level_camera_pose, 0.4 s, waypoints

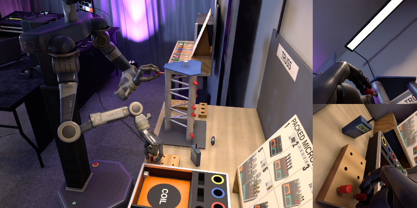R -33 798 905, -16 93 -33, 90 0 -43, 26, tips 14 26 124, 24 68 125, 6 68 125, -10 41 66, -21 39 59. L -3 502 1212, 99 -8 -8, 8 100 -2, 6, tips 14 -36 124, 24 -59 126, 6 -55 125, -10 -43 56, -22 -41 51. Base. Camera 861, -1 49 87, 100 2 0
R492700476484593467590500457026t500500500i500500500m500500500r500500500l500500500 L499626553599492492508600498006t500500500i500500500m500500500r500500500l500500500 B500500500

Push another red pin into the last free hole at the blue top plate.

Rr500500499l501500499 L502626552599492492508600498000t502489496i498509497m500504498
